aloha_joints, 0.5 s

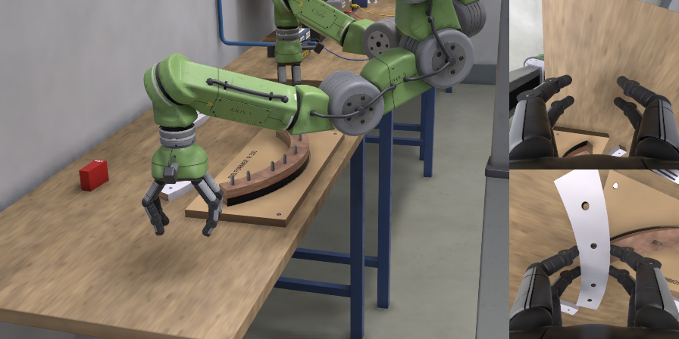R joints 19 -11 67 55 124 142 -8, 484 -342 115, 0 -1 -100, -39 92 -1, 37, tips 18 -26 146, 18 27 146, -18 27 146, -18 -26 146. L joints 36 -22 76 56 125 141 -76, 403 427 116, 0 0 -100, 97 24 0, 66, tips 19 41 147, 18 -41 146, -18 -40 146, -18 41 146. Torso joints 789. Base. Camera -196 1526 710, 36 -85 -37, -93 -37 -5
[0.621, -0.383, 1.326, 0.972, 2.185, 2.466, -1.332, 0.52, 0.019, 0.041, 0.147, 0.018, -0.041, 0.146, -0.018, -0.040, 0.146, -0.018, 0.041, 0.146, 0.340, -0.193, 1.167, 0.954, 2.165, 2.481, -0.141, 0.30, 0.018, -0.026, 0.146, 0.018, 0.027, 0.146, -0.018, 0.027, 0.146, -0.018, -0.026, 0.146, 0.789, 0.000, 0.000, 0.000]

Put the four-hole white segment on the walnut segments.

[0.622, -0.383, 1.325, 0.972, 2.186, 2.465, -1.332, 0.52, 0.019, 0.041, 0.147, 0.018, -0.042, 0.146, -0.018, -0.041, 0.146, -0.018, 0.041, 0.146, 0.042, -0.383, 1.247, 1.085, 2.124, 2.544, -0.143, 0.18, 0.018, 0.001, 0.135, 0.018, -0.012, 0.128, -0.018, -0.012, 0.128, -0.018, 0.010, 0.129, 0.789, 0.000, 0.000, 0.000]
